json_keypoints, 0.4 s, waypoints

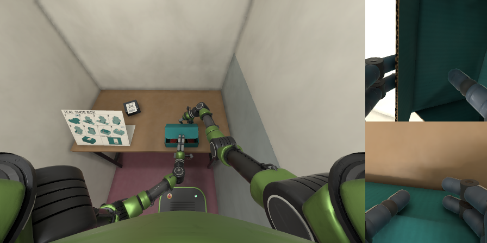R 650 -21 74, 13 20 -97, 15 -97 -18, 35, tips 0 -27 145, 12 26 146, -12 26 147. L 466 7 175, 95 -7 29, 29 0 -96, 51, tips 0 33 146, 12 -35 147, -12 -35 147. Base. Head 0 57. Camera 104 0 941, 54 0 -84, 0 -100 0
{"right": {"points": [634.3, -45.4, 190.3, 645.8, 6.0, 79.0, 654.1, -47.7, 68.8], "thumb": [0.0, -26.7, 145.3], "index": [11.5, 25.7, 146.4], "middle": [-11.5, 25.7, 146.7]}, "left": {"points": [351.6, 15.7, 140.6, 476.5, 6.7, 141.2, 455.8, 6.7, 209.5], "thumb": [0.0, 33.4, 145.6], "index": [11.5, -35.2, 146.9], "middle": [-11.5, -34.8, 146.8]}, "base": [0.0, 0.0, 0.000], "head": [0.000, 0.996]}

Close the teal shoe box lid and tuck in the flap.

{"right": {"points": [633.8, -45.3, 189.9, 645.5, 6.1, 78.6, 653.7, -47.6, 68.4], "thumb": [0.0, -26.6, 145.3], "index": [11.5, 25.6, 146.3], "middle": [-11.5, 24.8, 146.3]}, "left": {"points": [309.8, 15.7, 161.6, 433.3, 6.8, 145.3, 422.9, 7.1, 213.9], "thumb": [0.0, 33.6, 145.7], "index": [11.5, -32.6, 146.8], "middle": [-11.5, -33.1, 147.0]}, "base": [0.1, 0.2, 0.000]}
